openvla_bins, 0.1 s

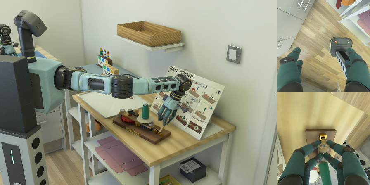R 124 141 1475, -38 85 36, -58 9 -81, 11, tips 18 -13 131, 19 13 131, -19 6 131, -19 -8 131. L -798 -168 1828, 0 92 40, 94 14 -31, 112, tips 19 66 131, 19 -66 131, -19 -66 131, -19 66 131. Base. Camera 1620, 0 -92 -40

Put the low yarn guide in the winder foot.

128 128 128 127 130 129 0 128 128 128 128 128 128 128 128 128 128 128 128 128 128 128 128 128 128 255 128 128 128 128 128 128 128 128 128 128 128 128 128 128 128
